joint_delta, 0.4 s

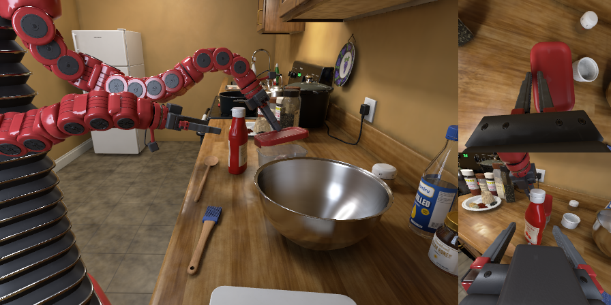R joints -25 13 -23 17 3 -16 -39, 487 474 159, 28 91 -29, 96 -29 0, 80. L joints 77 20 -19 15 -12 -31 -167, 547 717 122, 43 37 -82, 86 -46 24, 11. Torso joints 737. Camera 1067 -11 374, -67 65 -37, 70 72 0

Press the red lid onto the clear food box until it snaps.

L508501497497516502478489
